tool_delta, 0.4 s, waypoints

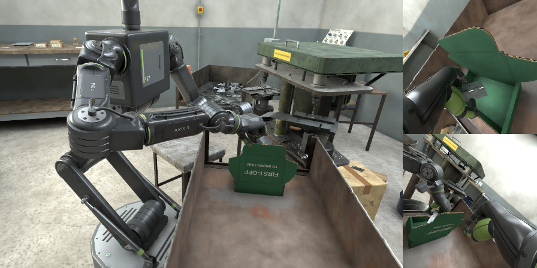R 173 366 763, 37 88 28, 71 -47 53, 0, tips 14 36 125, 16 58 126, 6 43 74, -10 40 66, -21 39 59. L 245 544 924, 4 100 -2, -70 4 71, 26, tips 17 -19 107, 17 -76 107, 6 -45 64, -10 -42 57, -22 -41 52. Base. Camera 1253, 1 41 91, 100 -2 0

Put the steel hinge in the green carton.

R500500500500500500501t500500500i500500499m500500500r500500500l500500501 L505498546497500500485t500496499i500504499m500500500r500500500l500500500 B500500500
